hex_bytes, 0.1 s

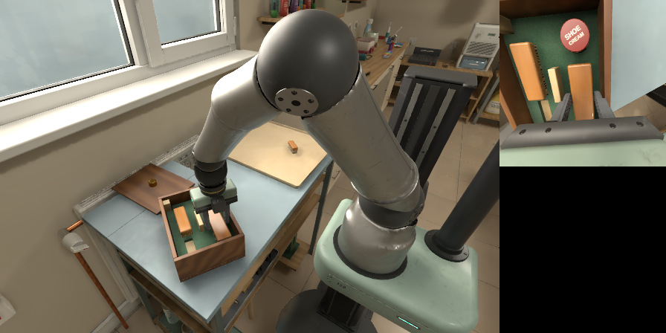R -95 550 487, 0 100 0, 91 0 42, 44. Base. Camera 625, 0 60 80, 100 1 0

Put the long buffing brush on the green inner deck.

800800800800800800821800800800
